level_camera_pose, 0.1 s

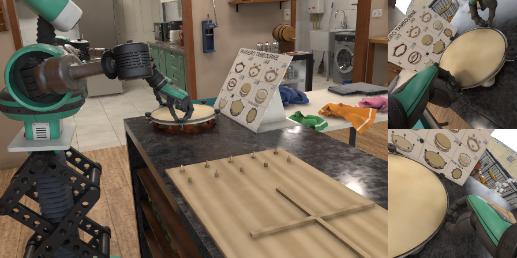R -70 377 1344, 4 100 0, 100 -4 1, 18, tips 15 30 124, 24 62 125, 7 64 126, -11 43 56, -22 42 51. L -151 377 1609, 3 100 -2, -94 3 35, 18, tips 16 -31 124, 24 -64 126, 6 -62 126, -10 -43 56, -22 -42 51. Base. Camera 444, -2 30 95, 100 6 0
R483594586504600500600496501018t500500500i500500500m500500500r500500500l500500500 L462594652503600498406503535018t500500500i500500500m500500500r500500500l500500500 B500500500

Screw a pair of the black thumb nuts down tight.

R483594586505600500599496511020t500499500i500502500m500502500l501500500 L462594652503600499403503525020t500502500m500499500r500501500l501500500
